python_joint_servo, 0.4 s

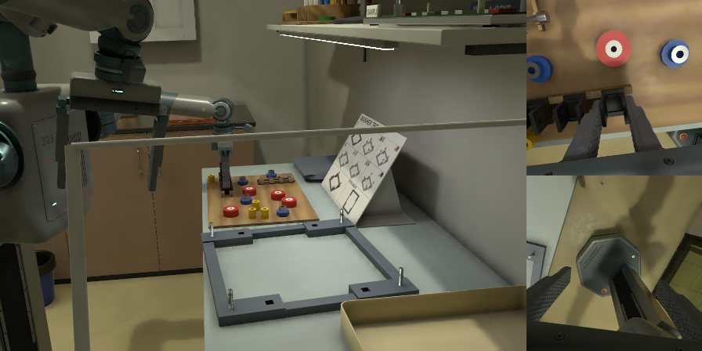R joints 158 42 -131 130 -35 80 -60, 334 -224 356, -21 0 -98, -85 -50 18, 128. L joints 96 109 -104 106 -94 83 14, 298 704 56, -1 0 -100, 28 -96 0, 33. Torso joints 662. Base. Camera 710 -953 594, -16 94 -29, 99 16 -3
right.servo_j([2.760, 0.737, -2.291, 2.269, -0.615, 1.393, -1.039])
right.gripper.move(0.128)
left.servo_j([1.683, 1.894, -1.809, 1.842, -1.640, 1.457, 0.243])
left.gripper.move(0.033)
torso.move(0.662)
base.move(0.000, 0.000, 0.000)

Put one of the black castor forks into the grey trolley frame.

left.servo_j([1.691, 1.888, -1.661, 1.873, -1.598, 1.609, 0.273])
left.gripper.move(0.000)
